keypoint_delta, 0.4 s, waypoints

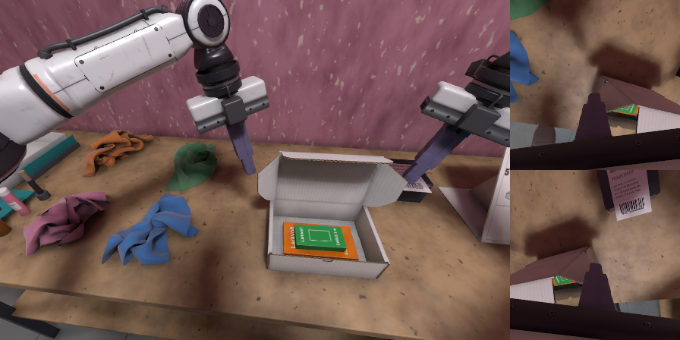R 317 288 322, -23 97 1, 84 20 -51, 0. L -13 287 347, 23 97 -3, 90 -21 38, 0. Base. Head -6 40. Camera 472, 0 65 76, 100 0 0

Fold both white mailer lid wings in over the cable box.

R502497511494498504490498500 L500497509510497507506499497 B500500500 E499500
